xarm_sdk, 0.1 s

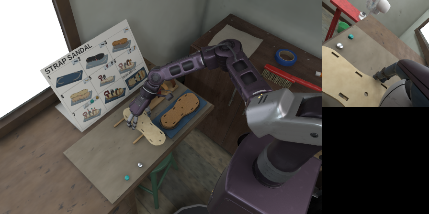R 488 -157 77, -4 4 -100, 26 97 3, 73, tips 13 -2 105, 20 82 106, 5 86 105, -8 34 49, -18 33 44. Base. Camera 137 290 960, 30 -50 -81, -84 -54 3
arm.set_servo_cartesian([488.0, -156.9, 77.3, 178.5, -3.0, 165.0])
arm.set_gripper_position(774)
arm.move_thumb(13.1, -2.1, 104.7)
arm.move_index(20.1, 82.2, 106.5)
arm.move_middle(5.2, 85.6, 105.3)
arm.move_ring(-8.1, 33.5, 48.8)
arm.move_little(-17.7, 33.4, 44.0)
base.move(0.0, 0.0, 0.0)

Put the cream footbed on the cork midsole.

arm.set_servo_cartesian([477.0, -177.5, 89.7, 178.7, -3.1, 154.5])
arm.set_gripper_position(618)
arm.move_thumb(13.5, 20.1, 105.2)
arm.move_index(19.6, 75.3, 108.1)
arm.move_middle(5.1, 74.0, 105.9)
arm.move_ring(-8.1, 34.0, 48.4)
arm.move_little(-17.7, 34.3, 43.3)
